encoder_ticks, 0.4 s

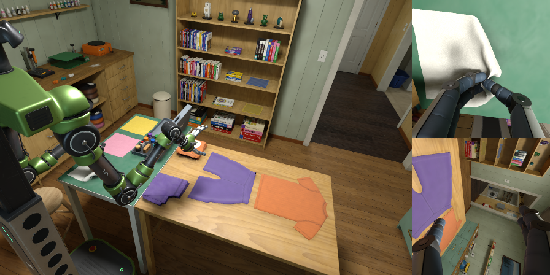R joints 18 12 123 -13 -100 -20, 624 -416 1120, 91 -27 -31, 38 25 89, 126, tips 0 -75 146, 12 74 147, -12 74 147. L joints -3 -16 121 35 -95 108, 361 152 850, -1 8 -100, 14 -99 -8, 0, tips 0 11 144, 12 0 145, -12 -1 146. Torso joints 658. Base. Camera -300 -907 1895, 72 37 -58, 50 -87 6
2251,2181,3446,1906,905,1825,126,0,-75,146,12,74,147,-12,74,147,2009,1863,3422,2442,964,3274,0,0,11,144,12,0,145,-12,-1,146,658,0,0,2048

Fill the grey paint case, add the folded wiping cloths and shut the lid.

2251,2181,3446,1906,905,1825,126,0,-75,146,12,74,147,-12,74,147,2006,1863,3418,2442,969,3275,0,0,-7,135,12,12,138,-12,14,137,658,0,0,2048
